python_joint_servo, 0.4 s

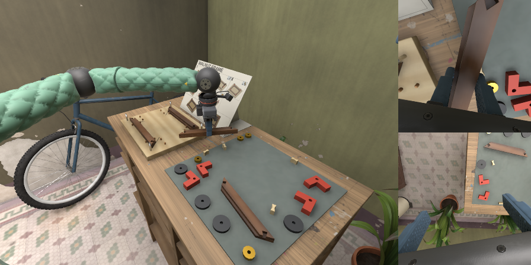R joints 125 60 -91 98 -67 116 -137, 678 -419 484, 0 0 -100, 0 100 0, 110. L joints 90 33 -87 97 -91 92 19, 812 72 99, 1 0 -100, -71 -70 -1, 31. Torso joints 604. Base. Camera 284 -330 519, 64 55 -54, 64 -77 -3
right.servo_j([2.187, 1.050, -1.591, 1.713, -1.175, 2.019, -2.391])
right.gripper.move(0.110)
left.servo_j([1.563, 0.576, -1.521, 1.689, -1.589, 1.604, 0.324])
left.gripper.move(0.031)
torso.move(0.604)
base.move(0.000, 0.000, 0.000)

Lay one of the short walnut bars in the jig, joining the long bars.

right.servo_j([2.184, 1.052, -1.592, 1.712, -1.177, 2.018, -2.394])
left.servo_j([1.558, 0.770, -1.519, 1.847, -1.574, 1.607, 0.765])
left.gripper.move(0.022)
torso.move(0.605)
